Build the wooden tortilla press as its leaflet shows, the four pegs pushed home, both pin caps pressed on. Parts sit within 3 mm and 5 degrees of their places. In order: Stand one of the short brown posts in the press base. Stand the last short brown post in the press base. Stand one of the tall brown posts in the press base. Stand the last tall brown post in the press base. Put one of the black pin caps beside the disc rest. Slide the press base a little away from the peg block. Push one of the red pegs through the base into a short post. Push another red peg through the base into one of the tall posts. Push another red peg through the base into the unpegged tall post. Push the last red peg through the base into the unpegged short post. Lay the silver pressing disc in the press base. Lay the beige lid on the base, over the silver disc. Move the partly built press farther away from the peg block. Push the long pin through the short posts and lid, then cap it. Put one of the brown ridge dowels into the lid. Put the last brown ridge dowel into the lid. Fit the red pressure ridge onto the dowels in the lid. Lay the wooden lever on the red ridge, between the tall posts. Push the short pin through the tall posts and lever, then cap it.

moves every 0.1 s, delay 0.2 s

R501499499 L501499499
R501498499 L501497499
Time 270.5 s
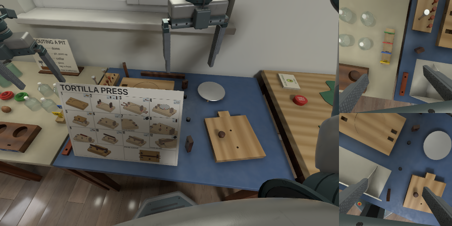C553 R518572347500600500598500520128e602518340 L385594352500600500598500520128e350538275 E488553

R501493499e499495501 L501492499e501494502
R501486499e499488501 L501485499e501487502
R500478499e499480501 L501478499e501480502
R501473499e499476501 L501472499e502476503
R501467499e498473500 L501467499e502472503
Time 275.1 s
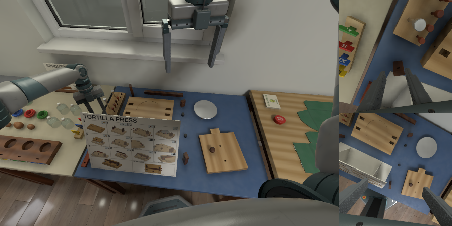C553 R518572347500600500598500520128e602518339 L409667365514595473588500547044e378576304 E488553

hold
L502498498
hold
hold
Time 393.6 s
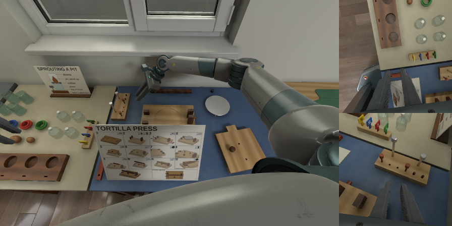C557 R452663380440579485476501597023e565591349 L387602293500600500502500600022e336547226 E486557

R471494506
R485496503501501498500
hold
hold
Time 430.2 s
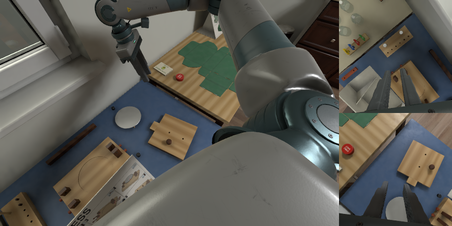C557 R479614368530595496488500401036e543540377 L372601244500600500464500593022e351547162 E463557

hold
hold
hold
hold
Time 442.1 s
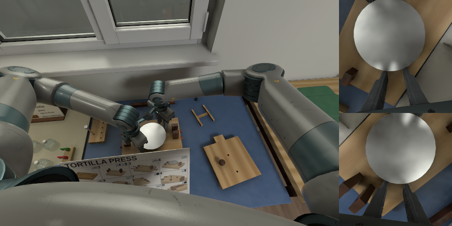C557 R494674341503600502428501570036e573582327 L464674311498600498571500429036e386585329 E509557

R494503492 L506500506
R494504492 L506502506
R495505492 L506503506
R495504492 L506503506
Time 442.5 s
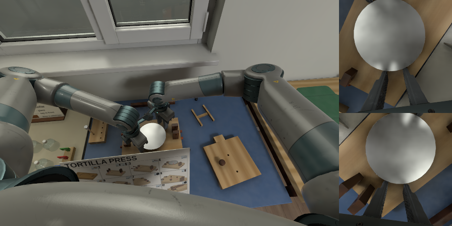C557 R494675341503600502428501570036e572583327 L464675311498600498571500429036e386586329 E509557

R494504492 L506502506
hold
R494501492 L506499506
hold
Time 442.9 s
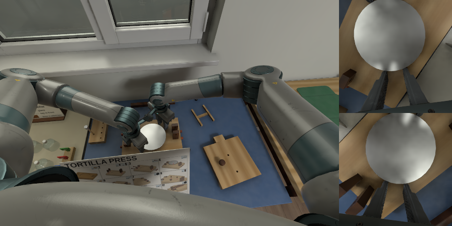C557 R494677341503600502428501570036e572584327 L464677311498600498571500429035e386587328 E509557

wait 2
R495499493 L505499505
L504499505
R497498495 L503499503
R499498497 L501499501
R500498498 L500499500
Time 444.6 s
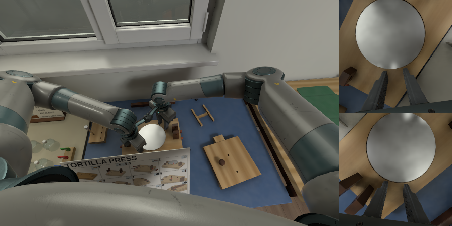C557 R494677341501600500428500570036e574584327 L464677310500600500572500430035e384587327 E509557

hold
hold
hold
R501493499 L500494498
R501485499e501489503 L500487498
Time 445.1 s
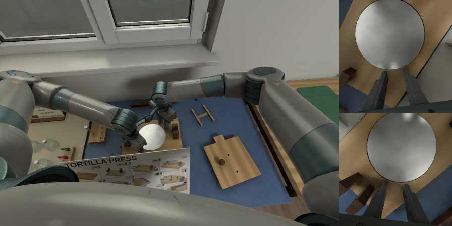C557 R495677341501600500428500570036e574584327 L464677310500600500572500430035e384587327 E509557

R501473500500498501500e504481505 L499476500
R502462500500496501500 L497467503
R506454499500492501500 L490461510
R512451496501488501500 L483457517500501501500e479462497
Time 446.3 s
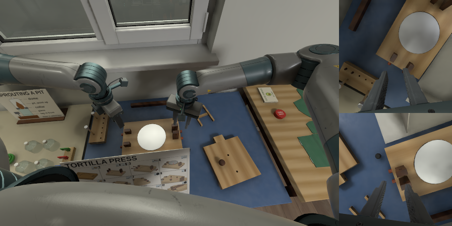C557 R521654326499600500405499530044e604565323 L443639330499600501572502430035e361556314 E509557

R555517461499479499500e548502473 L466454530
R555516461499479499500e547500471 L466454530500499501500
R554516459499479500500e546501467 L466455531
R552515458499479500500e545501465 L466455530
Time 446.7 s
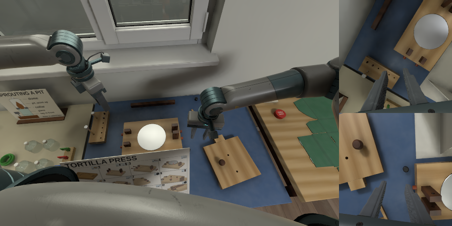C557 R540659313500600499400500504044e621566314 L430623341499600501572502431035e354549305 E509557

R548514457500480500500e542502464 L467457528499500500500
R542513458501481500500e536504465 L469460525
R532511465501485500500e528504471 L475468519499501500500
R522508474501489500500 L483477513500501500500
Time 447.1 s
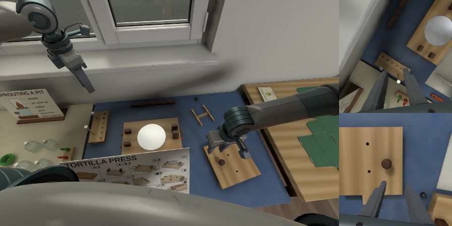C557 R557665299500600499402499479044e637567301 L418607352500600500572500431035e351544300 E509557

R512504485 L491487506
hold
R502500498
hold
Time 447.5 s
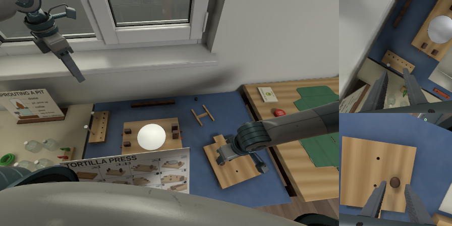C557 R563667292499600500405500470044e642568295 L414602356500600500572500430035e351543299 E509557

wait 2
R500503499
R501506500
R501512499
R501516499
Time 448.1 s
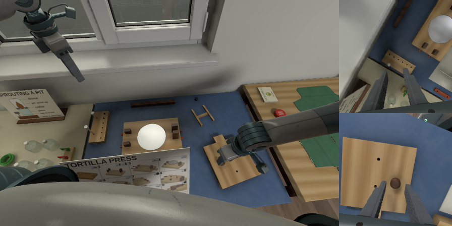C557 R563668292500600500405500470044e642569295 L414602356500600500572500430035e351543299 E509557

R501520498
R501522499e495512501
R500520499e495510502
R500516499e495508502
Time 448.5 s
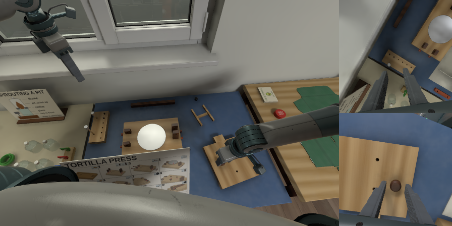C557 R563674292500600500405500470044e641574294 L414602356500600500572500430035e351543299 E509557

R500510499e498506500
R500505499e498504500
R500502499e499502500
Re499502500
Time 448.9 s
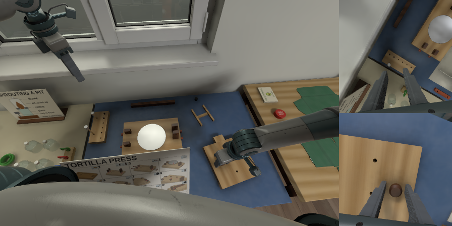C557 R563679292500600500405500470044e640576295 L414602356500600500572500430035e351543299 E509557

R501501499500500500460
R501501499500500500460
R501501499500500500460
R501502499501500500490
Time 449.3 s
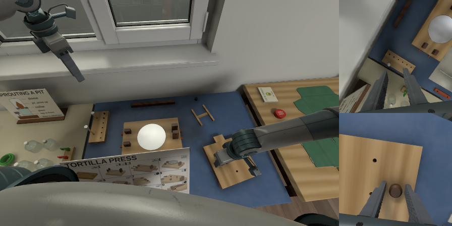C557 R563679292500600500405500470027e640576294 L414602356500600500572500430035e351543299 E509557

R501502499501500500490
R501502499500500499490
hold
hold
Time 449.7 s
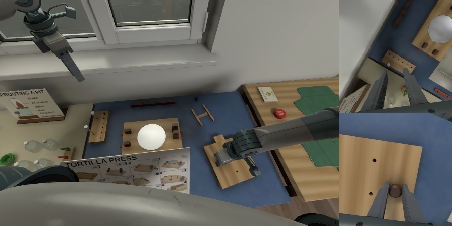C557 R563679292500600500405500470028e641576294 L414602356500600500572500430035e351543299 E509557

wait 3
R501500499500500500500
R501498499500500501500
R501493499500500502500
R501487499499500504500 L501498499
R500480500499500505500
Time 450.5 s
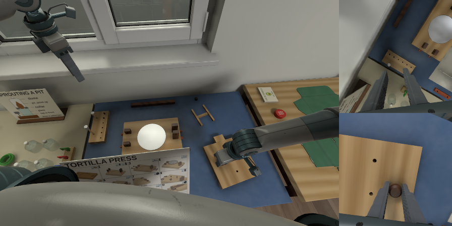C557 R563678292499600500405499470028e641576294 L414602356500600500572500430035e351543299 E509557

R500476501499499505500
R496470503499497503500e507477499
R492467504499495503500e501475505
R486466508499493502500e494472515
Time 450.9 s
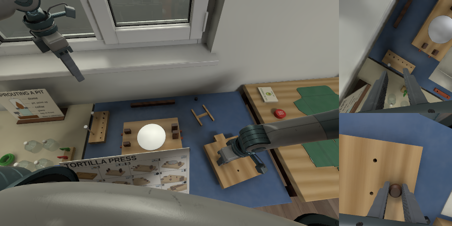C557 R563672292492600497405491469028e645570290 L414601356500600500572500430035e351543299 E509557

R481467510499490502500e488472521
R474468514500487501500e478474530
R468469516500485500500e470474537
R463471518501483500500e462476540
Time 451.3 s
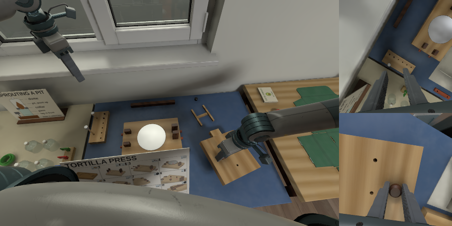C557 R556661296489599494410487458028e642561296 L414602356500600500572500430035e351543299 E509557

R460472519501482499500e458476541
R458475518501481499500e453478540
R457478517501481499500e452482537
R456480515501481500500e450481533
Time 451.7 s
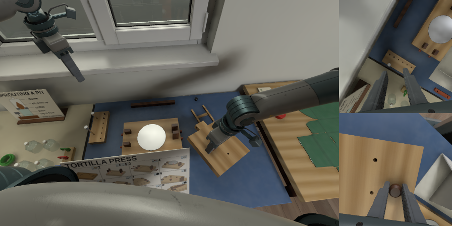C557 R542652302490599491421487440028e628553310 L414602356500600500572500430035e351543299 E509557

R454480514501481500500e449484530 Le501499502
R453482512501481500500e447484528
R452482510502481500500e446488525 Le501499501
R451483508502481500500e445488522
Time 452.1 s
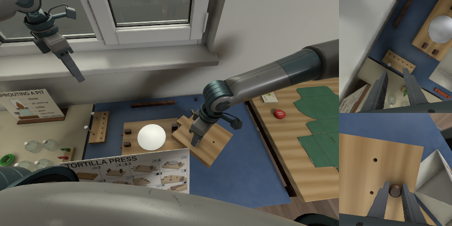C557 R526646308492599488438486423028e610548321 L414602355500600500572500430035e351543299 E509557

R449485506502481500500e443492520 Le501499501
R448486504502481500500e442492517
R448489502502481500500e441498514
R450494501502481500500e443502511
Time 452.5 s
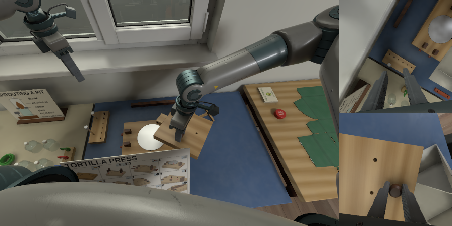C557 R508641310495599487458486410028e590544329 L414602355500600500572500430035e351542298 E509557

R453499500501481500500e446505508
R458506500501482500500e452507506
R463511500502483500500e457512504 Le501501502
R470518500502484500500e462515502
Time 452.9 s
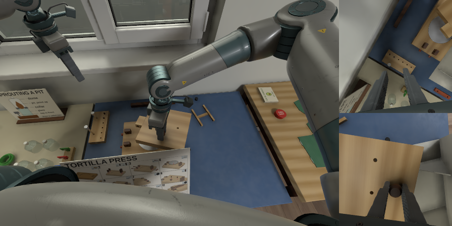C558 R491641311498599486481486403028e571546332 L414601355500600500572500430035e352542299 E509557

R477523500502485501500e469517500
R484525501502487501500
R490525502504489501500
R495522501505492500500
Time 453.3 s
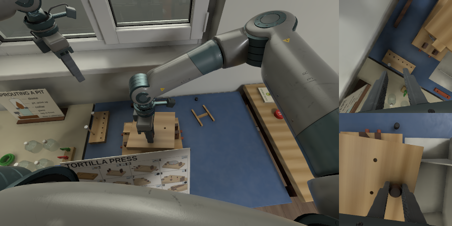C557 R481649311501599486500486401028e560552333 L414602355500600500572500430035e352543299 E509557

R497519500506494501500
R499514500507496501500
R501511499507497501500
R501509499505499501500
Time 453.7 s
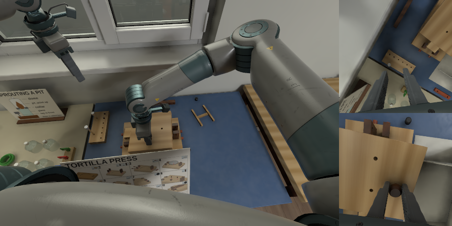C557 R479657312502600495509495401028e554555332 L414602355500600500572500430035e352543299 E509557

R501504500505500501500
R501499499506500501500
R501497498506500501500
hold
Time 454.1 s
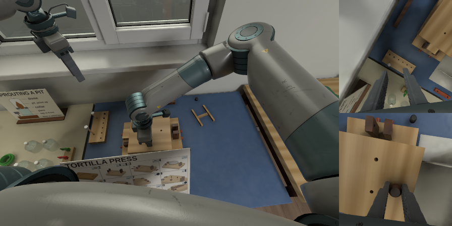C558 R480660312501600499510499401028e554557332 L414602355500600500572500430035e352543298 E509557

hold
hold
R500496500502497503500
R500495500503495506500
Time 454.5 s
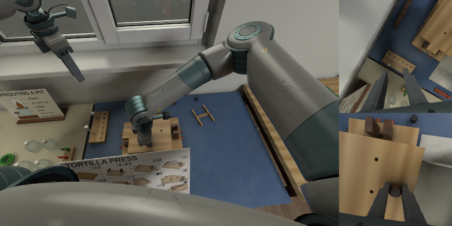C557 R480660312500600502510502401028e553556332 L414602355500600500572500430035e352543299 E509557

R501495500503495505500
hold
hold
hold
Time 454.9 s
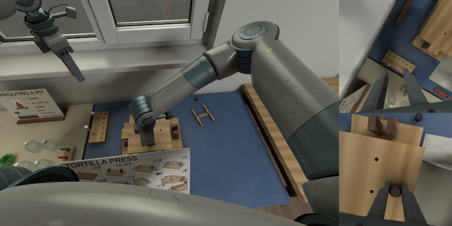C557 R479660312495600503515504401028e556556332 L414602355500600500572500430035e351543299 E509557

hold
hold
R501497499502500501500
hold
R502499499
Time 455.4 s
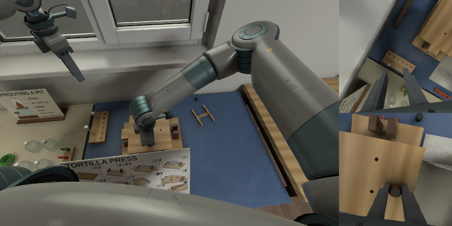C557 R480660312495600503515504401028e556556332 L414602355500600500572500430035e352543299 E509557

R503500499501500501500
R504501499
R504501499
R503501500
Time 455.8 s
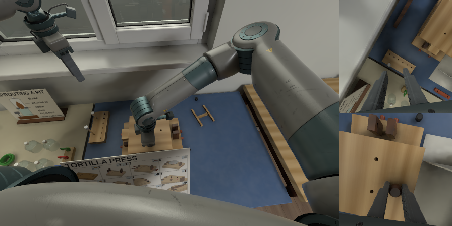C557 R480661312494600503515504401028e558557332 L414602355500600500572500430035e352543299 E509557

R502501500
R502501500
R501501499
R501501499
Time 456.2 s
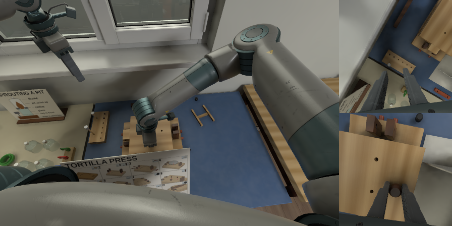C557 R481662312494600503515504401028e558558332 L414602355500600500572500430035e352543299 E509557

R501502499
R501503500
R501503500
R500503499
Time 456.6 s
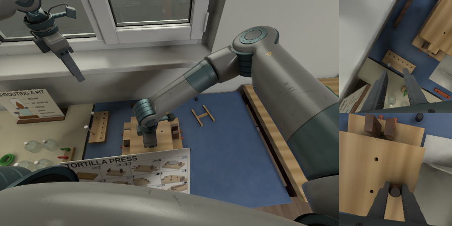C557 R481664312494600503515504401028e558560332 L414602355500600500572500430035e352543299 E509557

R500503499
R500503499
R501503500
R501503499
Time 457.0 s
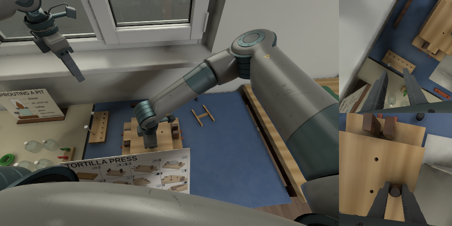C557 R481666312494600503515504401028e558562332 L414602355500600500572500430035e352543299 E509557

R501503499
R501503499
R501503500
R501502500e500501500
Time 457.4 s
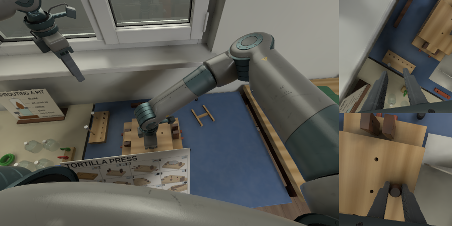C557 R481668312494600503515504401028e557563332 L414602355500600500572500430035e352543299 E509557

R500500499e499501500
R500500499e498500500
Re499501500
hold
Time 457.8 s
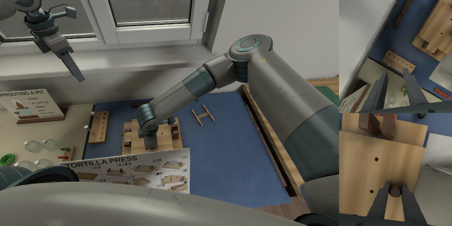C557 R481669312494600503515504401028e557564332 L414602355500600500572500430035e351543299 E509557

hold
R501498499
R501499499500500501514
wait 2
R501499499501500500500
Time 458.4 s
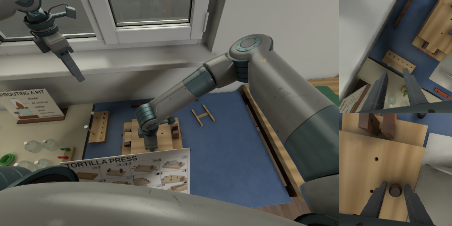C557 R481669312494600503515503401042e558564332 L414602356500600500572500430035e352543299 E509557

hold
hold
R501493499 L504506496501502499516
R501486499 L508514492502504497539
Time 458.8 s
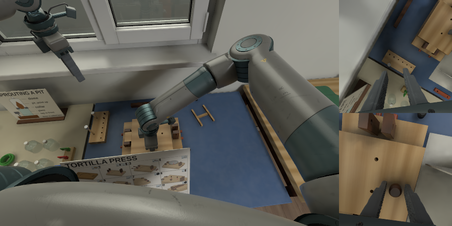C557 R481669312494600503515504401042e558564332 L414602356500600500572500430035e352543299 E509557

R503476501500500501500e505481502 L515528485503509494500
R506468503499500502500e516475503 L520539479504512491525
R515464509498500506500e537474502 L525548474504515489500
R526466514496500510500e558480498 L527552472505516488505e493515487
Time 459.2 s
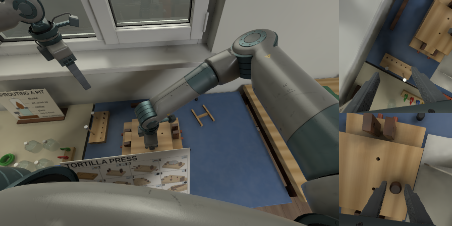C557 R482662313493600503515504401042e560558332 L418610352506600503565498424096e349546295 E509557

R539474520495500514500 L529553471505517487500e490515479
R547483524495500516529 L529553470506517487500
R552493525495501518500 L528554469506517486500
R552499524496502518500 L527553469506517487500
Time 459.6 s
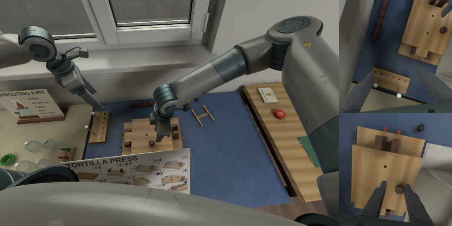C557 R493653319478598498515501401050e586553330 L428630342521598505548495412101e346552288 E509557

R550508521497502518500e583519463 L527553470507517487500
R546514518498503516500e568521463 L527552469507517487500
R535516513499503513500e549521469 L526550470507516488500
R524514508499502509500e533518477 L524547472506514489500
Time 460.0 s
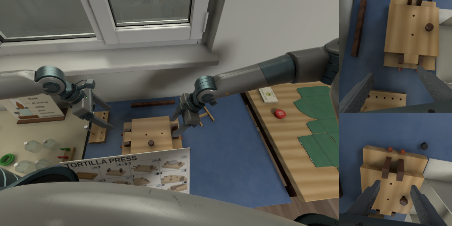C557 R511655328457590495512500401071e616559318 L437649332537593507527496404101e344557285 E509557

R512509503500501505500e515512488 L519538477505511491500
R505504501e507504495 L513527483503508494500
L507513490
L504505495501502499500
